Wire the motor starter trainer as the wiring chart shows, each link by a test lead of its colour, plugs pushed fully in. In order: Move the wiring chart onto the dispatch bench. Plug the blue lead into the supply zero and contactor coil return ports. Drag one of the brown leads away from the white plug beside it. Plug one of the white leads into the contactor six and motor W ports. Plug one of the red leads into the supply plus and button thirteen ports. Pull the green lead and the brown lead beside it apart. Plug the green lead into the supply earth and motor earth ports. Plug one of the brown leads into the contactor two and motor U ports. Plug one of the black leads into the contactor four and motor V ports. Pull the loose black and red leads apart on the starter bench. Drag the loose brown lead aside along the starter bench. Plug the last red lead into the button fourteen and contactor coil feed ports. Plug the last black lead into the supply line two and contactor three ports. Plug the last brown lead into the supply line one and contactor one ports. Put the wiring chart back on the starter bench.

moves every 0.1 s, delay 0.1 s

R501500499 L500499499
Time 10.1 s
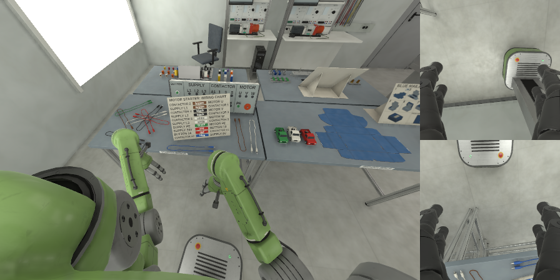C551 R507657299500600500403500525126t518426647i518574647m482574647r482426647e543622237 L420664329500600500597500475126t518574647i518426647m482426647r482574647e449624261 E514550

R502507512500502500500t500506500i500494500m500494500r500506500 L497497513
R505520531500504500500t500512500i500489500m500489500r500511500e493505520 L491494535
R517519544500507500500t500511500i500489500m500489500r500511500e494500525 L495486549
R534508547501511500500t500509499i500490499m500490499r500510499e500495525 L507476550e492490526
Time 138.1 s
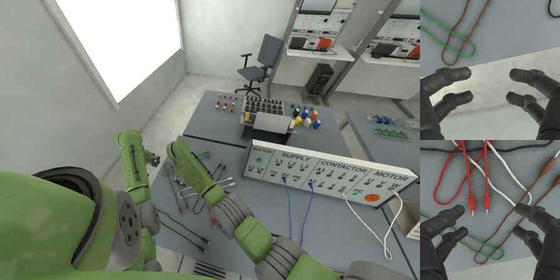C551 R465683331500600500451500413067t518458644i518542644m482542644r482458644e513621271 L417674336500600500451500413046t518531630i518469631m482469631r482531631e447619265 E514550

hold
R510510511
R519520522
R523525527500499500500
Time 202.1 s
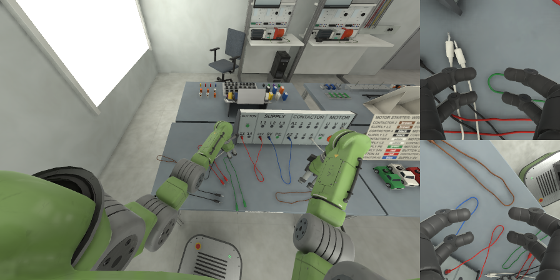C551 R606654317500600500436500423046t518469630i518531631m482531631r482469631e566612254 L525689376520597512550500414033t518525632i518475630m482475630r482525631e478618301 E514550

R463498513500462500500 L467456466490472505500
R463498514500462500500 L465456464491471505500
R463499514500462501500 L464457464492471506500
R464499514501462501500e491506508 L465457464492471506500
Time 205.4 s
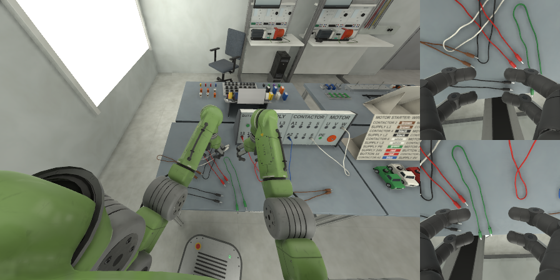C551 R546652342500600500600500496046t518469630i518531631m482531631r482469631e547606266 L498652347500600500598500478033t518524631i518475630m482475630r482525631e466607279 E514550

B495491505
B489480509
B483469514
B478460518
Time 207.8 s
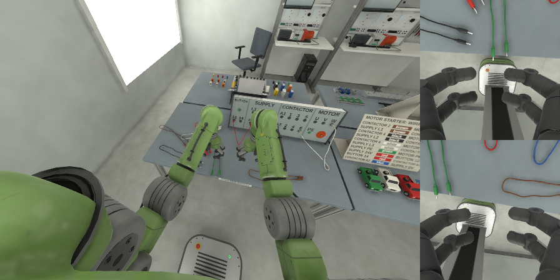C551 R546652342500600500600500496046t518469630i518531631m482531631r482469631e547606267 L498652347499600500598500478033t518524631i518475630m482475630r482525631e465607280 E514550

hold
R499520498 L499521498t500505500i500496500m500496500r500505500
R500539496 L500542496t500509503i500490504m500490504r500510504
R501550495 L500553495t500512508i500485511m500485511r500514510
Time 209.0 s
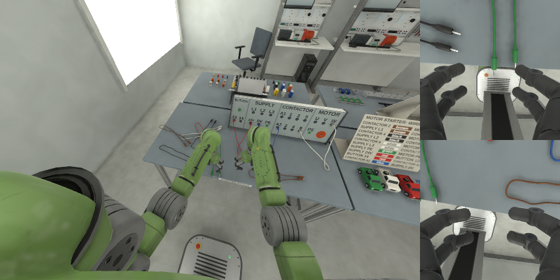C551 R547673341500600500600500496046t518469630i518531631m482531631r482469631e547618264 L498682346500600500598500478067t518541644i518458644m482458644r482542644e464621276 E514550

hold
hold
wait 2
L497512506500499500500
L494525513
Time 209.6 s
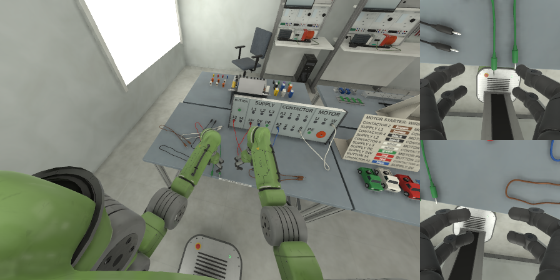C551 R547673341500600500600500496046t518469630i518531631m482531631r482469631e547618264 L498683346500600500598500479068t518542644i518458644m482458644r482542644e464621276 E514550

R501500499 L492531516500499501500
L493529515
L495524509501499500500
L497519503
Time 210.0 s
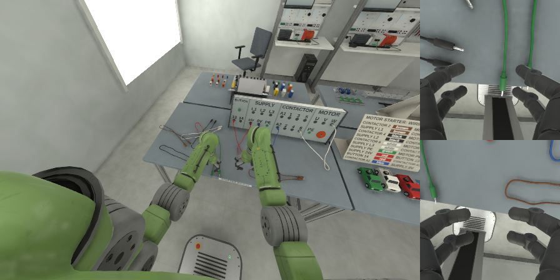C551 R547673341500600500600500496046t518469630i518531631m482531631r482469631e548618263 L495695352499600499598500480068t518542644i518458644m482458644r482542644e465624281 E514550

L497512500
L496507499
L497502499
hold
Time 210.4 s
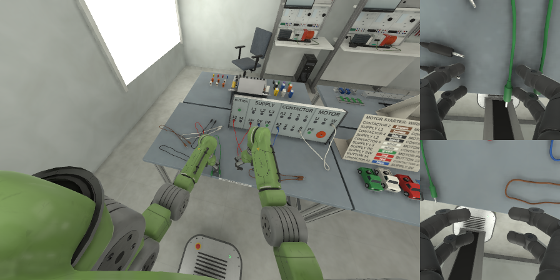C551 R547673341500600500600500496046t518469630i518531631m482531631r482469631e548618264 L494700353500600500598500480068t518542644i518458644m482458644r482542644e465626282 E514550

hold
hold
hold
L499503499t500496495i500505494m500505494r500495494
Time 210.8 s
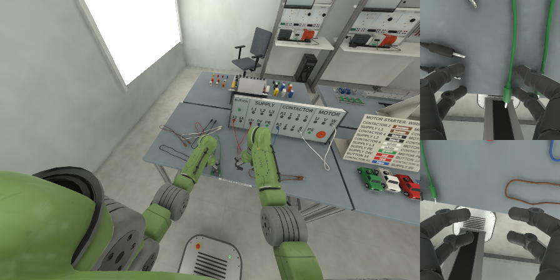C551 R547673341500600500600500496046t518469630i518531631m482531631r482469631e548618263 L494700353500600500598500480068t518542644i518458644m482458644r482542644e465626282 E514550

L499507499t500492491i500510487m500510487r500490487
L499509500t500488488i500511488m500511488r500488488
L500508500t500491492i500510493m500510493r500489493
L500506499t500495496i500510498m500510498r500490498
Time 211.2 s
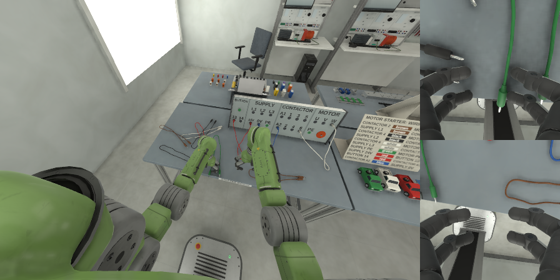C551 R547673341500600500600500496046t518469630i518531631m482531631r482469631e548618264 L493703353500600500598500481046t518531633i518469632m482469632r482530632e465627283 E514550

L500504499t500498499i500511499m500511499r500489500
L499503498t500497500i500512500m500513500r500488500
Lt500494500i500512500m500512500r500488500
Lt500489500i500505500m500505500r500495500
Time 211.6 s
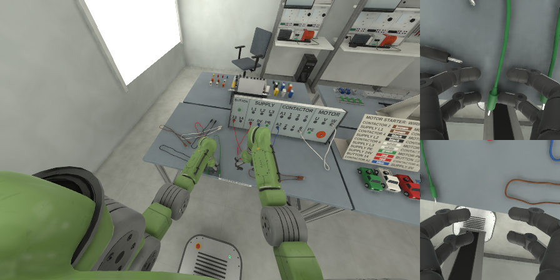C551 R547673341500600500600500496046t518469630i518531631m482531631r482469631e547618264 L493704354500600500598500480028t518526631i518483631m482483631r482517631e465628283 E514550

Lt500489500i500505500m500505500r500495500
Lt500490500m500501500r500500499
Lt500502499i500503498m500503498r500497498
L500501499t500498497i500510495m500511495r500489495
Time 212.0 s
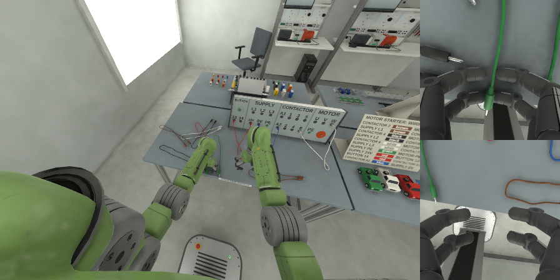C551 R547673341500600500600500496046t518469630i518531631m482531631r482469631e548618264 L493705354500600500598500480009t518514631i518489631m482487631r482514630e465628283 E514550

L500497499t500495496i500514492m500516492r500483492
L500490499t500492496i500513493m500517492r500483492
L500477499i500509496m500517491r500483491
R499500499 L499466501t500495498m500518491r500482491
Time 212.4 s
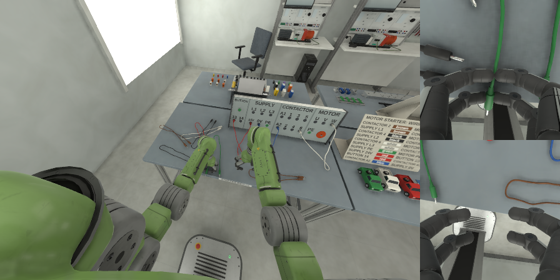C551 R547673341500600500600500496046t518469630i518531631m482531631r482469631e548618263 L493702353500600500598500480000t518512628i518497626m482489631r482512630e465627282 E514550

R495501500 L493460513t500494498i500509496
R489502501 L486461527500501500500m500519490r500481490
R472507503500501500500 L480466540t500493497i500510495
R456511506500502500500 L476470547500501500500i500510494r500480489
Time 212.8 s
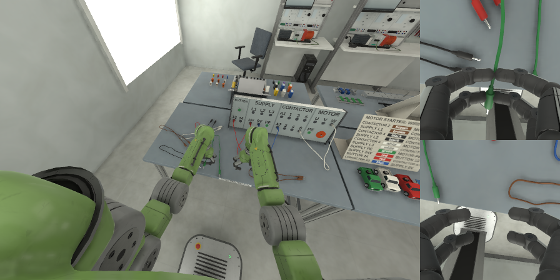C551 R544674342500600500600500496046t518469630i518531631m482531631r482469631e547618265 L489687361500600500598500480000t518512629i518497628m482489632r482511631e464622286 E514550

R448513507 L474473550t500492496i500511494m500520489
R446512506500502500500 L476474546i500511493
R446512505 L485482528
R450511505501502501500 L494492509
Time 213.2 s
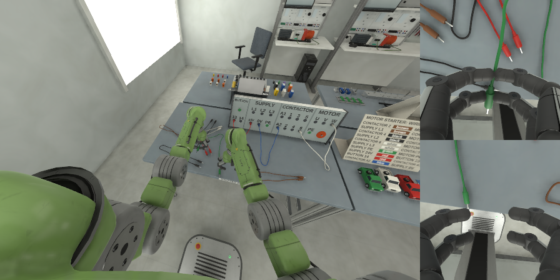C551 R522680344501600499600499493046t518469630i518531631m482531631r482469631e540619268 L480676380500600500598500479000t518512630i518497629m482489633r482511632e464612303 E514550

R469507502
hold
Lr500479488
R502499499
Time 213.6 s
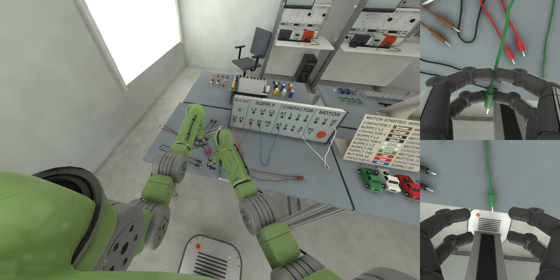C551 R511682346500600500600500492046t518469630i518531631m482531631r482469631e534620272 L479675381500600500598500479000t518512630i518497629m482489633r482511632e464610305 E514550

L501499499500501500500t500492495
Lm500521487
Li500512493
R501504501500499500500t500506500i500496500m500496500r500504500
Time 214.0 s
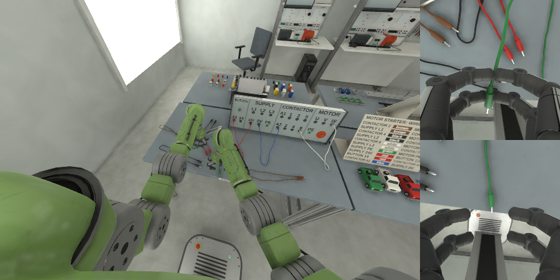C551 R511683346500600500600500492046t518469630i518531631m482531631r482469631e534620271 L479676381500600500598500478000t518512630i518497629m482489633r482511632e463610305 E514550

R502518509500497500500t500507500i500491500m500491500r500510500 L501499498
R503532516500495500500i500495500m500495500r500505500
R503537518500495500500t500503500i500495500m500495500r500505500
R503534515501496500500i500496500m500496500r500504500
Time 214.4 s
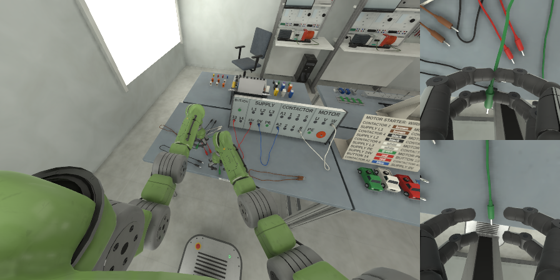C551 R512692351500600499600500497033t518475630i518525631m482524631r482476631e533620276 L479676381500600500598500478000t518512630i518497629m482489633r482511632e464611305 E514550

R502528508t500502500
R501521501t500503500e500502504 Le501510502
R500514498t500500499i500498499m500498499r500502499
R501509497t500499500i500499500m500499500r500501500
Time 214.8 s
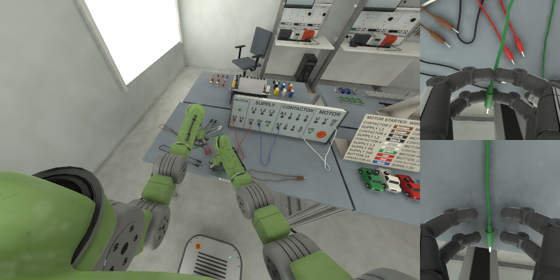C551 R513702353501600499600499499027t518478630i518521630m482521630r482480631e533620281 L479675381500600500598500478000t518512630i518497629m482489633r482511632e464611304 E514550

Rt500501500i500498499m500498499r500502499
Rt500505499i500493498m500493498r500506498
R501502499t500506498i500491497m500491497r500508497
R501501499t500504499i500495498m500495498r500505498
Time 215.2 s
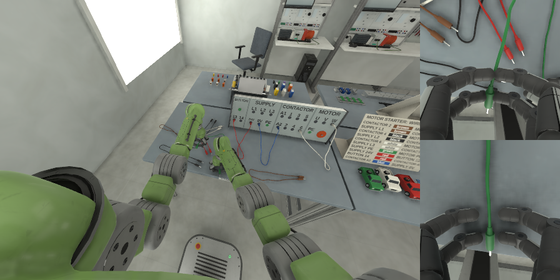C551 R512704354500600500600500499019t518481629i518516629m482516629r482484629e533621282 L479675381500600500598500478000t518512630i518498629m482489633r482511632e464612305 E514550

Rt500501501i500498500m500498500r500503500
Rt500503500i500496499m500495499r500505499
Rt500506498i500491496m500491496r500510496
Rm500491495r500510495
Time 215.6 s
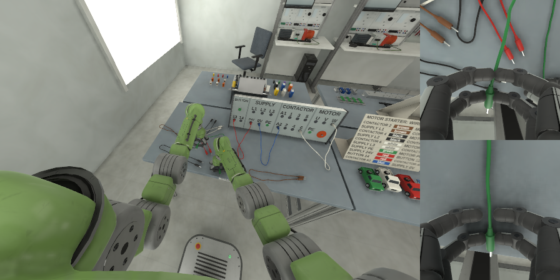C551 R512704354500600500600500499010t518485628i518511627m482512628r482488628e533621281 L479675381500600500598500478000t518512630i518498629m482489633r482511632e464612305 E514550

Rt500507498i500491497m500488495r500513495
hold
Rt500505499i500494498m500487495r500513495
Rt500506498i500493497m500486494r500514494
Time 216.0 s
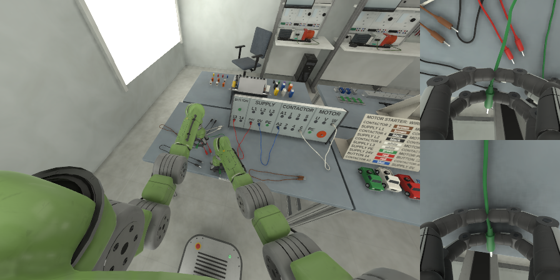C551 R512704354500600500600500499000t518490627i518506626m482512629r482489629e533621282 L479675381500600500598500478000t518512630i518498629m482489633r482511632e464612305 E514550

Ri500492497 Lt500491495
Rm500485493r500515493
Rt500506498
R500497499i500491496r500516493
R500490499t500506497i500491495m500484493
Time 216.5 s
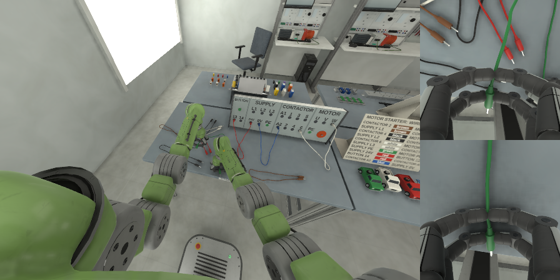C551 R512704354500600500600500499000t518492629i518505628m482511629r482489629e532620282 L479675381500600500598500478000t518512630i518498629m482489633r482511632e464612305 E514550

R500477499t500506496i500490494m500484492r500517491
R501466498500502500500t500507496m500483491 L499497498500502500500i500512492
R502462497501510500500 L491490495501515500500
R502464495501519500500r500518490 L483483492502529500500
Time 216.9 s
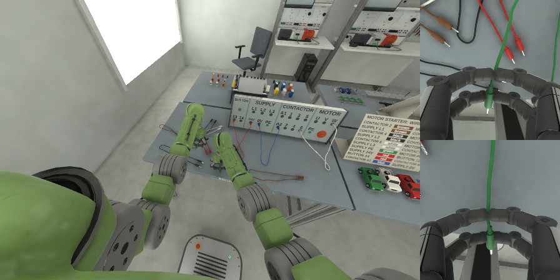C551 R512694353500600500600500497000t518492629i518505628m482511631r482489631e533619279 L479674381500600500597500475000t518512630i518498629m482489633r482511632e463612305 E514550

R503468494501530500500 L478481490502537500500
R503471494502537500500 L477480491502539501500
R504474494502540500500i500490494 L476479492502540501500
R504474494502540501500 L476479492502540501500
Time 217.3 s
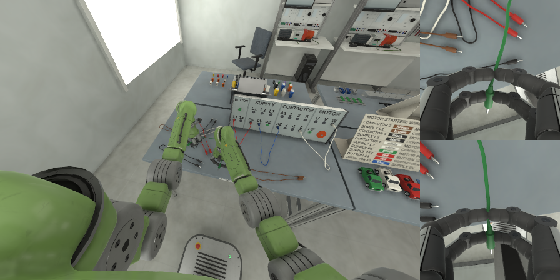C551 R514681352501600503589501454000t518492629i518505628m482511631r482489631e534618276 L470666378501600504571502429000t518511630i518498629m482489633r482511632e460614300 E514550

R504474493502540501500 L476479491502540502500
R504474493502540501500 L477479491503540502500m500522487
R504474493502540501500 L477479491503540502500
R504473493502540502500 L476479491502539503500
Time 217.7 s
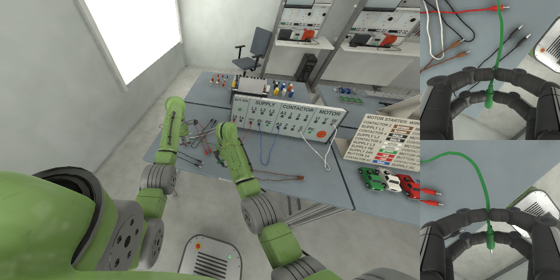C551 R515670349501600506548505413000t518492629i518505628m482511631r482489631e535619272 L459657375502600507520507402000t518511630i518498629m482489633r482511632e455615296 E514550

R504474493502540502500 L476479491502539504500r500479488
R504474493502540502500 L477479491503540504500
R504474493503540503500 L477479491503540504500
R504474494503540503500e499499499 L477479491502539504500e491488496
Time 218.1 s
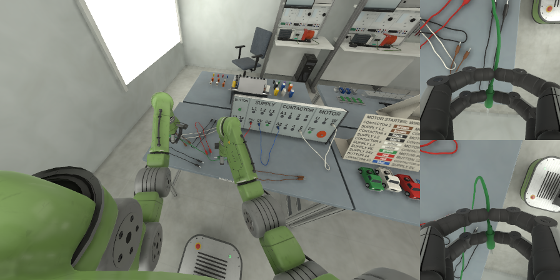C551 R517659347502600509492509401000t518492629i518505628m482511631r482489631e536618270 L449649372502599511463511408000t518511630i518498630m482489633r482511633e451615294 E514550

R504475493502539503500e500495500 L477479491502539504500
R504473494503539504500 L477479491503540504500
R504475493503539504500 L476479491503540505500
R504474493503540504500 L477479491503539506500
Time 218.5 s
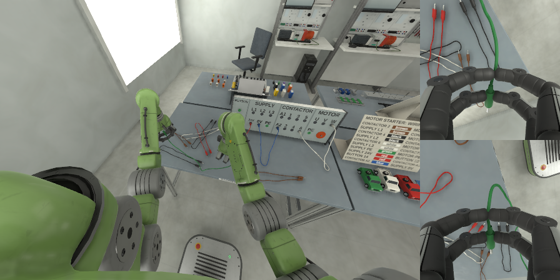C551 R518650345503599513439512422000t518492629i518505628m482511631r482489631e536618268 L439642369504599513418511443000t518511630i518498630m482489633r482511633e447613291 E514550

R504474493503540505500 L477478492504539506500
R504476494503537505500 L479480492503537505500
R503484496501523503500 L487487494502523504500
L495495496
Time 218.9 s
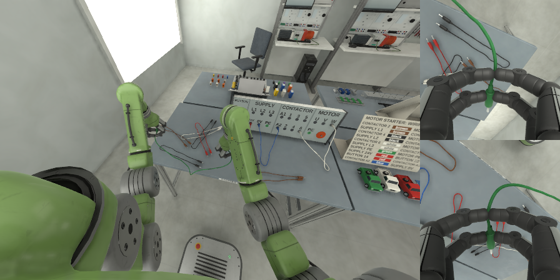C551 R519640343504599516406509466000t518492629i518505628m482511631r482489631e536616268 L430634366504599516400505494000t518511630i518497630m482489633r482511633e443611291 E514550

Re502481492 L500499498500501501500e501490496
hold
Re502483491 L501499499500500500500
R501499498
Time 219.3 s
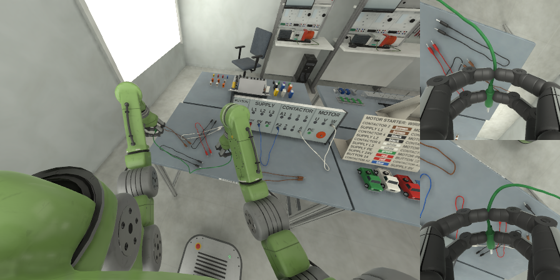C551 R519640343504599515406508468000t518492629i518505628m482511631r482489631e536615268 L429633366504599516400504497000t518511630i518497630m482489633r482511633e443608289 E514550

hold
Re503483491
R501499498 L502498498
R502499498
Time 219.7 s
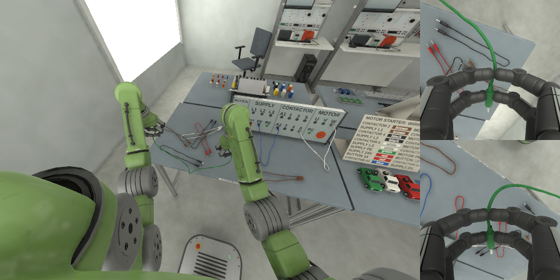C551 R519640343504599515406508468000t518493629i518505628m482511631r482489631e536615268 L429633366504599516400505496000t518511630i518497630m482489633r482511633e443608289 E514550

hold
Re503483491
hold
hold
R501489496502517502500 L491491495502516502500
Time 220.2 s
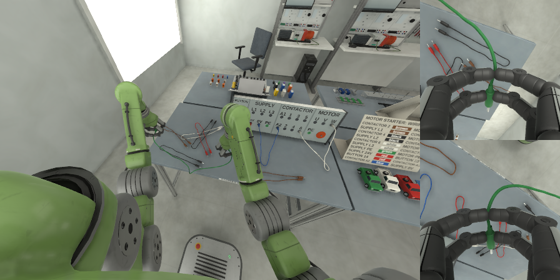C551 R520640343504599515406508468000t518493629i518505628m482511631r482489631e536615268 L429633366504599516400505496000t518511630i518497630m482489633r482511633e443607289 E514550

R503479493504533504500 L483484493503529505500
R503474491505540506500 L486486494502523504500
R504475492504537506500 L495494496501509502500
R503484495502523504500e502482495 Le500502501
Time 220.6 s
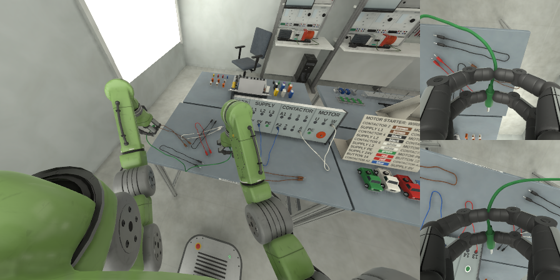C551 R520633341505598518400504505000t518493629i518505628m482511631r482489631e537611266 L425629364504598518403500523000t518511630i518497630m482489633r482511633e441606289 E514550

R503494498500509502500 L502499499500500500500
hold
R501501500500500500500
hold
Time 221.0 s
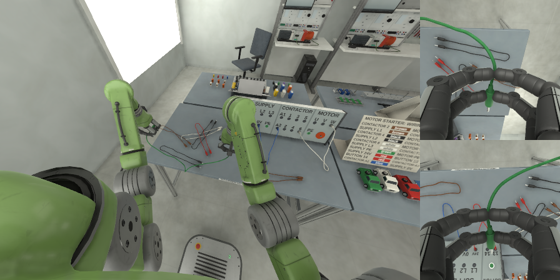C551 R521630340505598518403500526000t518493629i518505628m482511631r482489631e537607264 L424630365504598518403500525000t518511630i518497630m482489633r482511633e441607289 E514550

R500499498
hold
hold
hold
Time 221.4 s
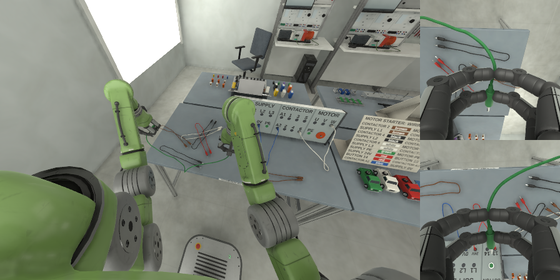C551 R521630340505598518403500525000t518493629i518505628m482511631r482489631e537607264 L424630364504598518403500525000t518511630i518497630m482489633r482511633e441607289 E514550

hold
B502498500
B503497500
Ri500490494 B504496500
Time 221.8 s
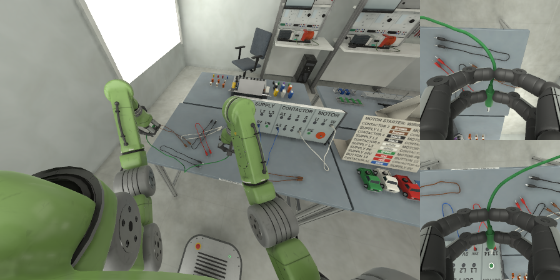C551 R521630340505598518403500525000t518493628i518505628m482511631r482489631e537607264 L425630364505598518403500525000t518511630i518497630m482489633r482511633e441607289 E514550

B505495500
B506494500
B507494500
B507493500
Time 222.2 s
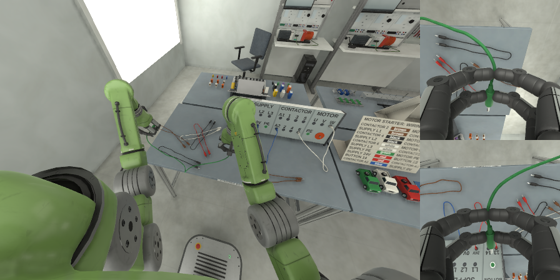C551 R521630340505598518403500525000t518493628i518505628m482511631r482489631e537607264 L425630365504598518403500525000t518511630i518497630m482489633r482511633e441607289 E514550

B508493500
B508493500
R501499498 B508493500
B507493500
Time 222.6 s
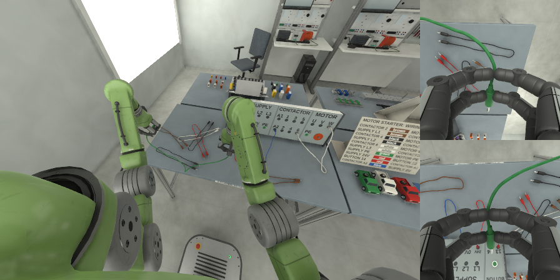C551 R521630340505598518403500525000t518493629i518505628m482511631r482489631e537607264 L424630364504598518403500525000t518511630i518497630m482489633r482511633e441607289 E514550

B507493500
B506494500
B505494500
B504495500
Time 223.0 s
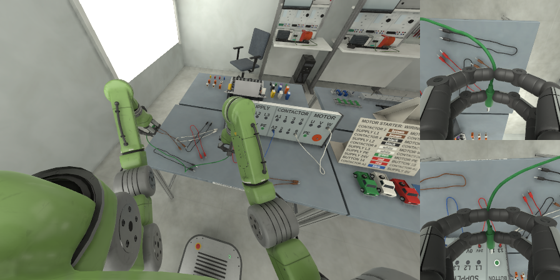C551 R521630340505598518403500525000t518493629i518505628m482511631r482489631e537607264 L424630364504598518403500525000t518511630i518497630m482489633r482511633e441607289 E514550

B504497500
B503498500
hold
hold
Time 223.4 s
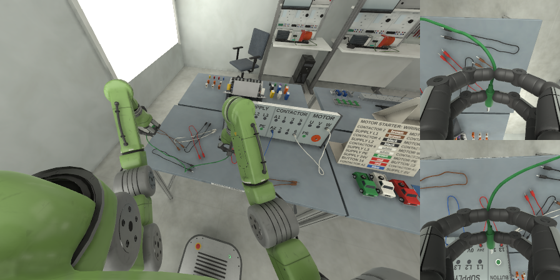C551 R521630340505598518403500525000t518493629i518505628m482511631r482489631e537607264 L424630364504598518403500525000t518511630i518497630m482489633r482511633e441607289 E514550

B501499500
B502498500
B504497500
B505495500
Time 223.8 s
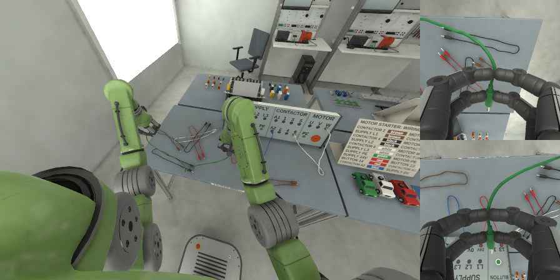C551 R521630340505598518403500525000t518493629i518505628m482511631r482489631e538607264 L425630364505598518403500525000t518511630i518497630m482489633r482511633e442607289 E514550

B506494500
B506494500
B507494500
B507493500
